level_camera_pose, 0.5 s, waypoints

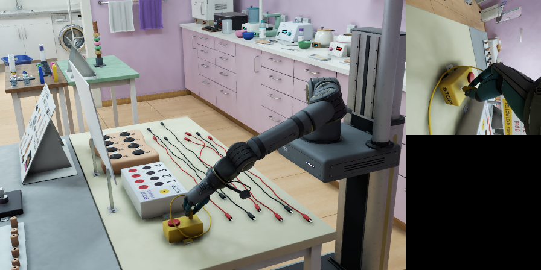R -58 632 1130, -29 87 40, -85 -4 -53, 0, tips 12 31 104, 13 49 106, 6 38 53. Base. Camera 1456, -1 34 94, 100 4 0
R486658532471587540415496447000t500500500i500500500m500500500 B500500500

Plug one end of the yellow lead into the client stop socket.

R486661533466586537416489447000t505528486i506470484
